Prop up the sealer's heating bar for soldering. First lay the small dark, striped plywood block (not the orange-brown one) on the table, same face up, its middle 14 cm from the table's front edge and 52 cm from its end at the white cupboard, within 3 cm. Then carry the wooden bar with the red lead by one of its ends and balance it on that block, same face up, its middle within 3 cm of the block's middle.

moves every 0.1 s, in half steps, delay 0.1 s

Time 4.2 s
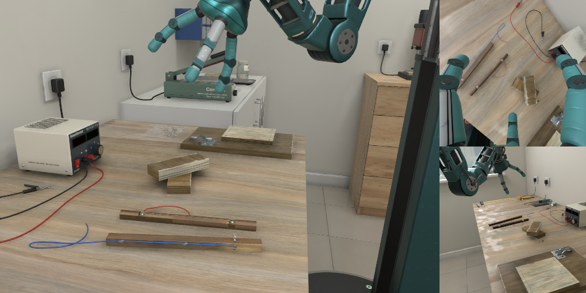C518 R489517412448585492487501599148t500416653i573542653m427542653e565504460

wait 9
R499502502
R497512512494506499500t500506500i495497500m505497500
R493528523486514498500t500512500i490494500m510494500
R489548537476524495500t500511500i490494500m510494500
R485562550469530492500t500509500i491495500m509495500
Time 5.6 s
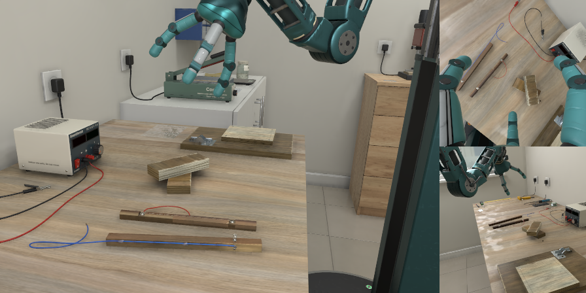C518 R489519414449585490491506599139t500422653i568539653m433539653e568505462

R482574560465536490500t500506500i491495500m509495500
R480582566461540488500t500505500i491495500m509495500
R479586568462540486500t500505500i491495500m509495500
R479584568463540485500t500507500i492495500m508495500
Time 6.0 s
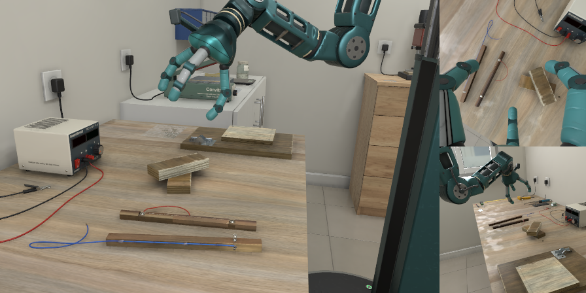C518 R485534425452586482517530594115t500432653i556532653m444532653e577508470

R479582568465540481500t500508500i497498500m503498500
R480582566466540479500t500508500i496498500m504498500
R481574559469538481500t500499500i497498500m503498500
R484566552473534483500t500508500i483490498m517490498
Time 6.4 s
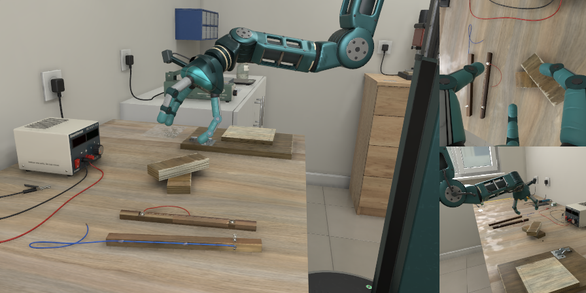C518 R481552439457586472547548574099t500441653i549529653m451529653e580508473

R488548539482524487500t500501500i499500500m501500500
R492532527489516490500i501501500m499501500
R494516513495508496500t500500499i508504500m492504500
R498506504
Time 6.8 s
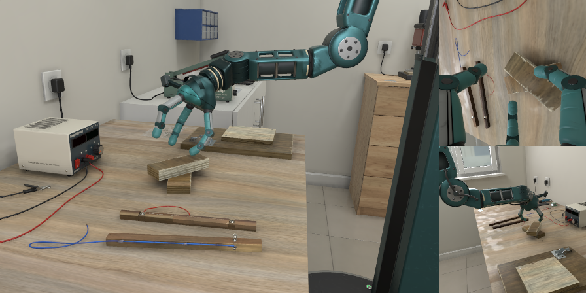C518 R478562447460585467564552556088t500444653i544525653m456525653e577508474

R500500500500500500500
hold
R500502500t500503500i497498500m503498500
R498514504t500509500i492496500m508496500
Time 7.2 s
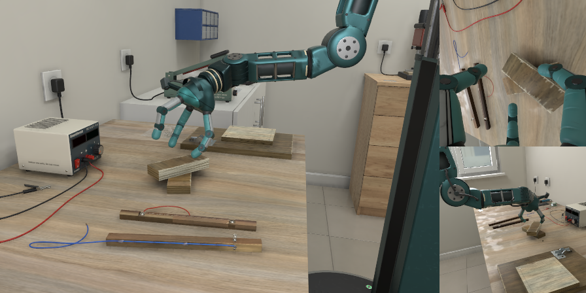C518 R478563448460585467566552555093t500445652i547527652m453527652e577508474

R495530506t500512497i489494497m511494497
R494544508t500512495i490494494m510494494
R495550506t500510491i490494489m510494489
R496546505t500506494i495497493m505497493
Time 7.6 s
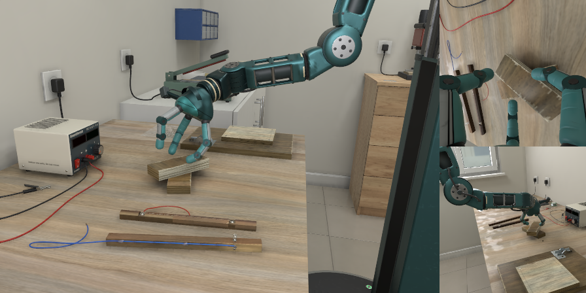C518 R477570449460585467565552555066t500459648i536521648m464521648e574507474

R497536501t500505493i496498493m504498493
R500520500i501500500m500500499
Rm501499501
Rt500501502i496497499m505497499
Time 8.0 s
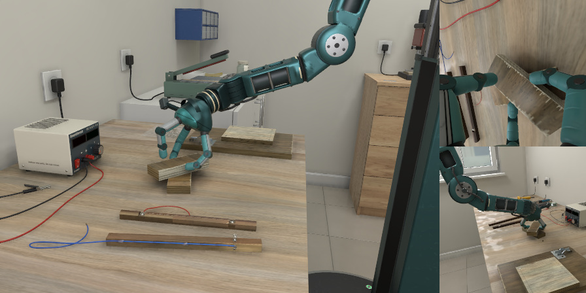C518 R477576449460585467566552555058t500465640i533519642m467519641e570507475

Rt500503504i489494496m511494496
Rt500508501i483490492m517490492
Rt500509499i482490492m518490492
Ri484490493m516490493
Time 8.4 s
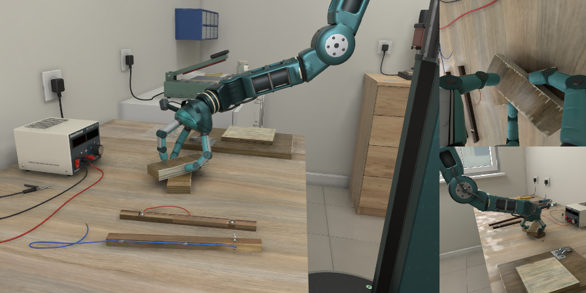C518 R477576449460585467566552555051t500472642i532518641m468518641e570507475

Rt500502500i484491493m516491493
Rt500499500i485491493
R500496500t500498501i485492494m515492494
R500482500t500498501i486492494m514492494
R500468500t500498501i487493495m513493495
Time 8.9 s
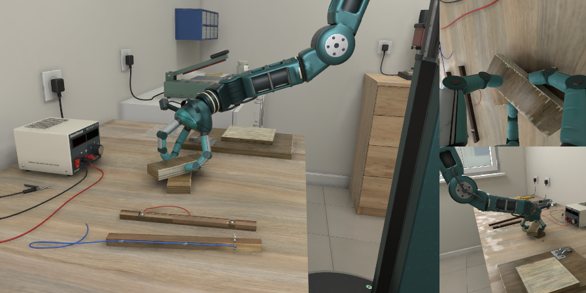C518 R477576449460585467565552555050t500473642i532518642m468518641e570507475

R500464500t500497501i488493495m512493495
R500468500i489494496m511494496
R500480500t500498501
hold
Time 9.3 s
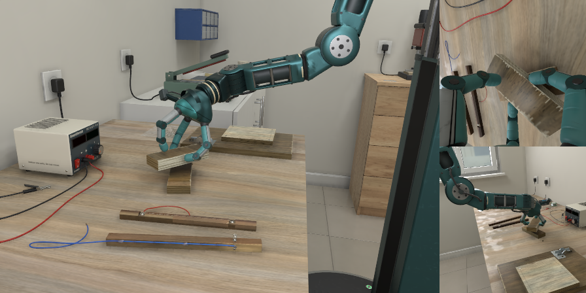C518 R477569449460585467565552555053t500470643i532518642m468518641e574507474

hold
hold
R515500496500496500500
R534498490500492500500t500501499i488493495m512493495
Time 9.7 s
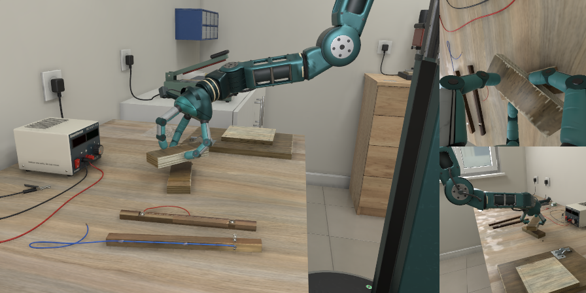C518 R477569449460585467565552555053t500469644i532518642m468518641e574507474

R555498482500488500500
R571498476500484500500t500501499
R589500471500478500500
R597500469500476500500
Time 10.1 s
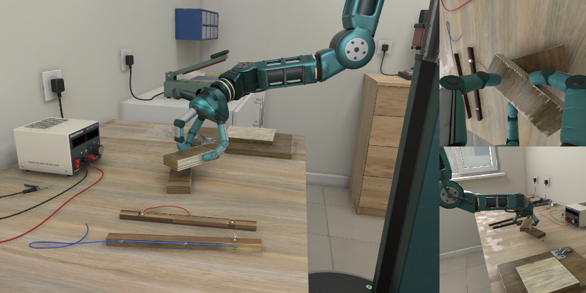C518 R489568445464586463560552561052t500470643i532518642m468518641e582509474

R601500469500474500500
R600504468500474500500
R587516471498478499500
R572530474498482499500
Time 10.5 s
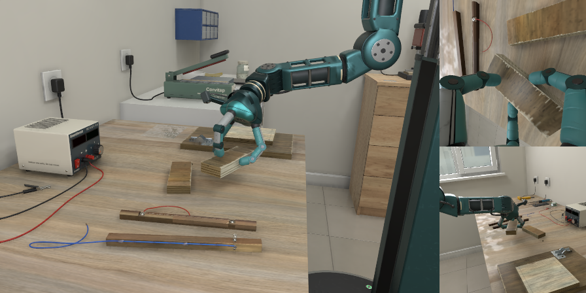C518 R510569439471586457547552571052t500471643i532518642m468518641e597509473

R544544486
R518552495501496498500m512493496
R500548500t500499501
R497536501
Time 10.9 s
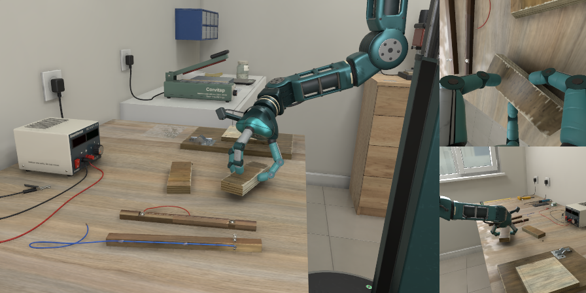C518 R518579436474586456543552574053t500470643i532518642m468519642e599509473

R500518500
hold
Rt500501500
hold
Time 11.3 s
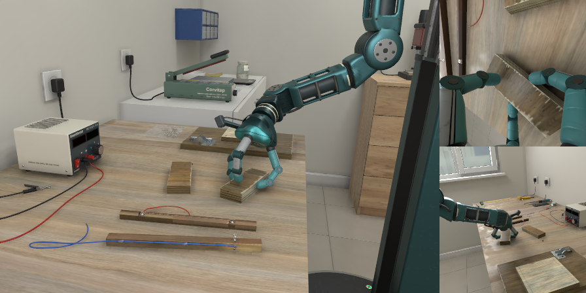C518 R518582436474586456543551574053t500470644i532518641m468518642e598509473

Rm512493495
Rt500501499
R501496503t500496501i495497501m506497501
R503492504t500482506i508505508m492505508
R504490506t500471509i517510510m482511510
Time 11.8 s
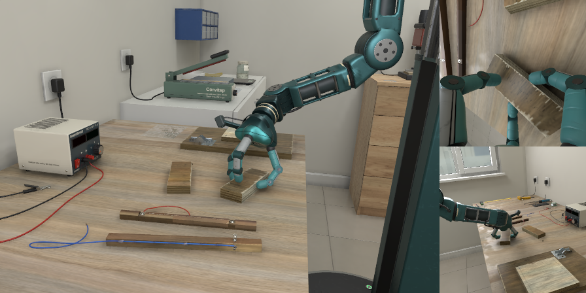C518 R518581436474586456543551574055t500468644i533519643m467519643e599509473

R504490506t500475507i517510507m481511508
R502490505t500486503i513508504
R502490505m495503501
hold
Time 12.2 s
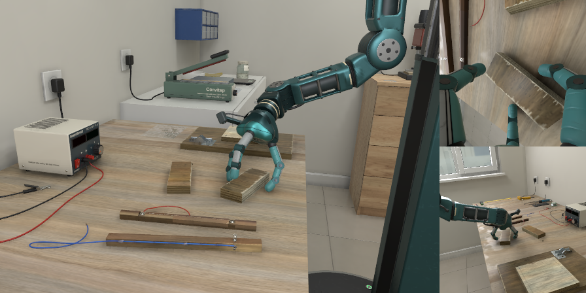C518 R519579437474586456543551574100t500441653i549528652m449529652e600508473

hold
hold
hold
R500484500t500507500i496497500m505497500
R500464500t500513500i491495500m510494500
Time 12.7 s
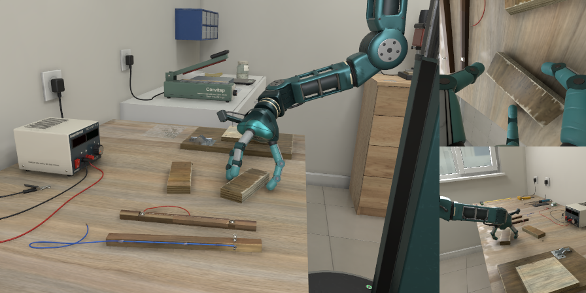C518 R519579438474586456543551574103t500440653i552530653m448530653e601508473

R500446496503498499500t500512500i490494500m510494500
R498438486505494498500t500509500i490494500m510494499
R493452455515484492500t500509494i490494495m510494493
R487476421527474486500t500511488i490494490m510494489
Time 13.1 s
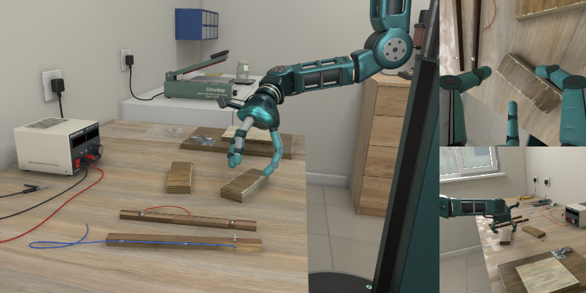C518 R519568436476587457542549577077t500454652i541524653m460523652e602508474

R482494398536468484500t500511486i490494486m511494486
R480504393540466486500t500510492i496498498m503498498
R483514392539468488500t500508499i489494497m510494497
R485522396536470490500t500498502i497498495m502499496
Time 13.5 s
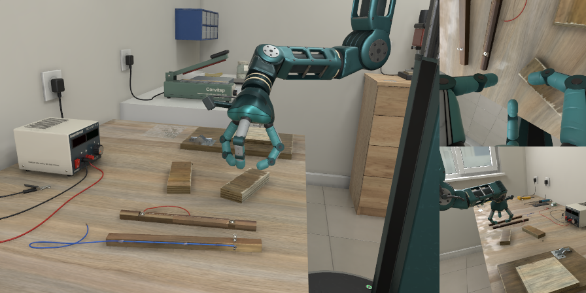C518 R516567418492597475528526592051t500467639i530518641m471517640e587509472

R491532412528476493500t500496500i499499494
R493538435518484495500t500497497i502501496
R495536460t500502496
R495528478502498501500i500500499
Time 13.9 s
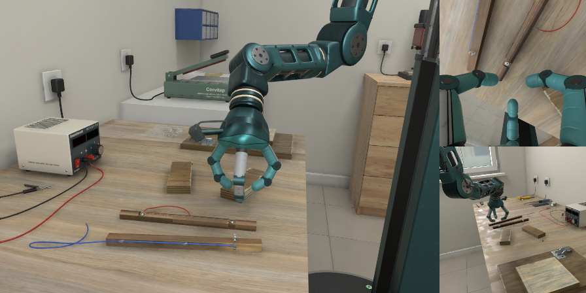C518 R514573400500600496513504599047t500466639i527516637m474515636e570505458

R500516491
hold
hold
hold
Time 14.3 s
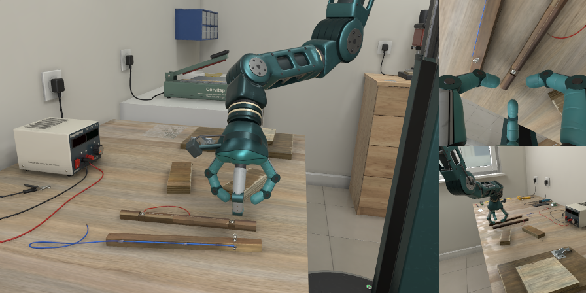C518 R514577397499600497512503599046t500469637i527516637m473516636e567504456

R500512500
R500524500
R500532500
R500534500
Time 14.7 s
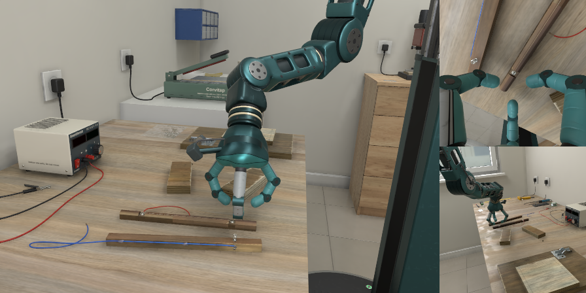C518 R514579397499600497512503599046t500469637i527516636m473516636e566504455

R498534499
R498530499
R500524500
R500516500
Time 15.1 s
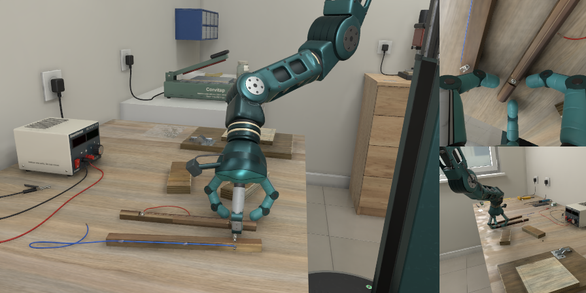C518 R514586397500600497512503599046t500469637i527516636m473516636e564502453

hold
Rm500500501
R502504501
hold
Rt500501500i499499501m501499501
R502506501t500507500i494496501m506496501
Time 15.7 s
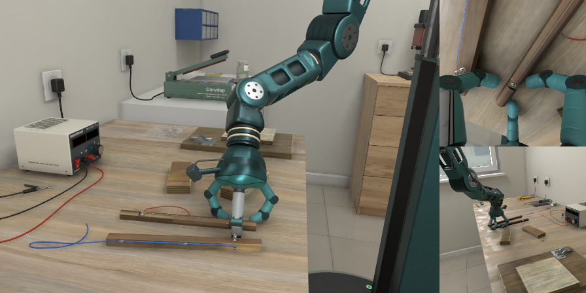C518 R514588397499600497512503599045t500469637i527515636m473515636e563502453

Rt500512500i490494501m510494501
Rt500512500i490494501m510494501
Rt500510500i490494501m510494501
R502504501t500497499i501500500m499500500
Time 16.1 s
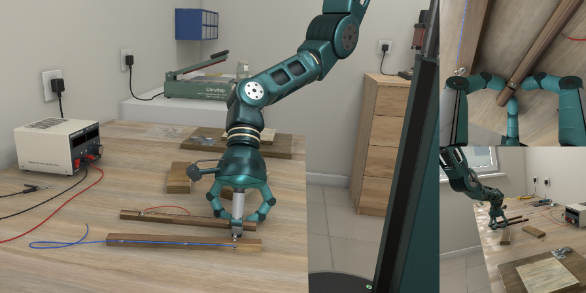C518 R514588397499600497512503599026t500479637i519511636m481511636e563502452

Rt500502495i493496494m507496494
Rt500510490i485492487m514492487
Rt500515489i481489484m518489485
Rt500514491i485491488m514491489
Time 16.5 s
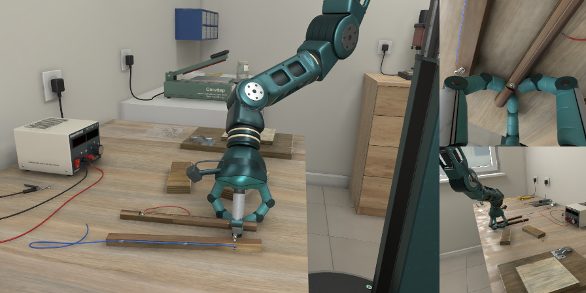C518 R514588397499600497512503599018t500478634i513508633m487508633e563502453

Rt500518491i486491490m513492491
Rt500518491i489492492m511493493
Rt500518490i489492492m511492493
Ri489491490m510492491
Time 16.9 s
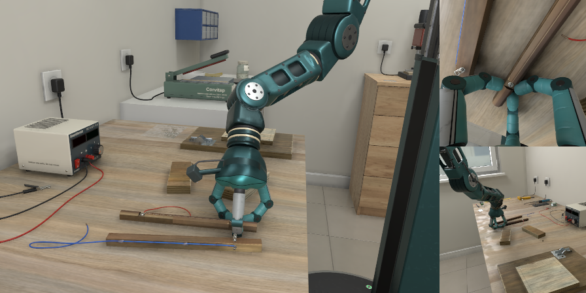C518 R514588397499600497512504599015t500477636i510506633m490506632e563502453

R500502500t500519489i489491490m510492491
R500488500i490491490m510491491
R500470500i490490490m509491491
R500450500t500519488i490490489m509490490
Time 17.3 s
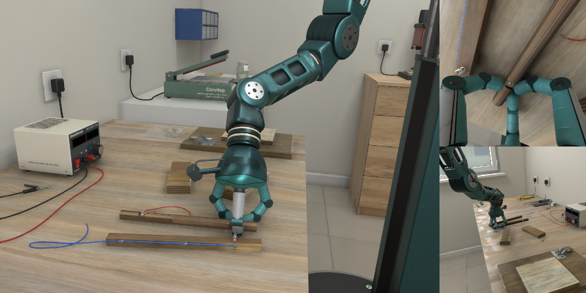C518 R514587397499600497512503599014t500477636i510506633m490506633e565503454

R500440500i491490489m509490490
R500448500i491489489m509490491
R500462500i491489489m508490491
R500480500i491489490m508490491
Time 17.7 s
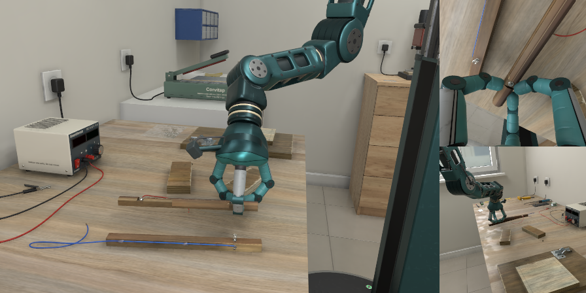C518 R514577397499600496512504599014t500477636i510506634m490506633e567504456

Ri492489490m508489491
Ri492489490m507489492
Ri492489490m507489492
R503500504i493489490m506489492
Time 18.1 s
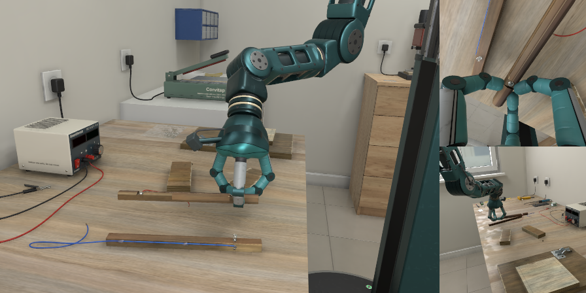C518 R514574397500600497512503599014t500477636i510506634m490506633e568504456

R513498515500506500500i493489490m506489492
R526496530500516500500i494489490m506489492
R546494548500526500500i494488491m505489493
R560494564500532500500i494488491m505489493
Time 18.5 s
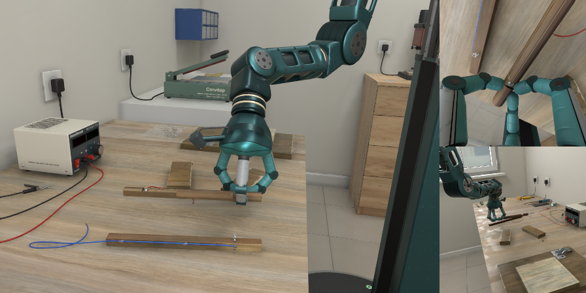C518 R516574400500600497517503599014t500477636i510506634m490506633e571506459

R573494579500538500500i494488491m505489493
R579492586499542502500i495488491m504489493
R579494586500542500500t500519487i495488491m504489493
R570502576502540501500i495488491m503488493
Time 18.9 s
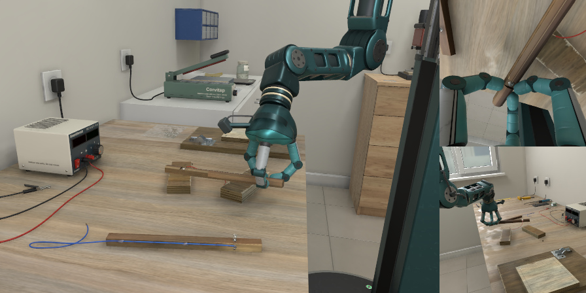C518 R530572415499600496542504591014t500477636i510506634m490506633e591509474

R547526549502528501500i496488491m503488493
R523548522500514500500i496487492m503488494
R504550506i496487492m503488494
R498538499i496487492m502488494
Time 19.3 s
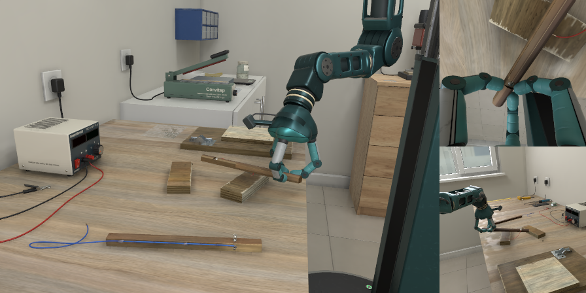C518 R541577427498600497560504580014t500477636i510506634m490506633e603507484

R498520499i497487492m502488494
Ri497487492m502488494
Rt500517490i487493488m512493488
hold
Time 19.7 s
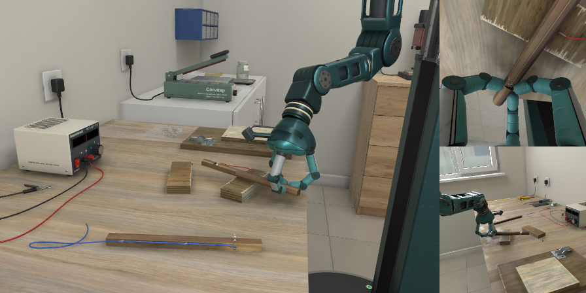C518 R541582427498600497560504580014t500477636i510506633m490506633e602508483

hold
Rt500512494i494497493m506497493
Rt500501498i507504500m493504500
Rt500493501i516509503m484509503
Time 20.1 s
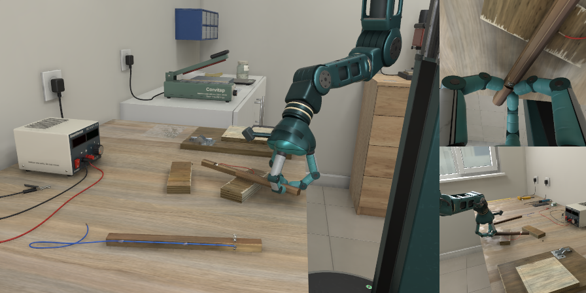C518 R541582427498600497560504580014t500477636i510506633m490506633e602508483

R500498500t500492502i518511505m482511505
Rt500491502i515509503m484509504
Rt500496500i506504501m493504501
Rt500500499m499501500
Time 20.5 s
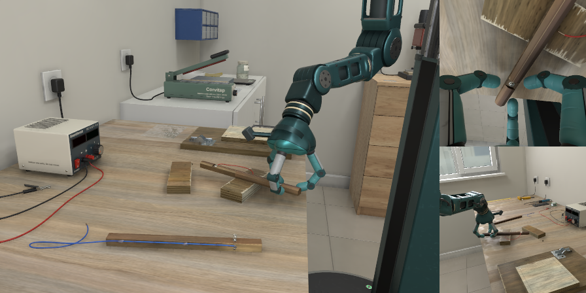C518 R541582427498600497560504580044t500469637i526515636m474515636e602508483

hold
R500498500
R502486501
R502470501
R500454500
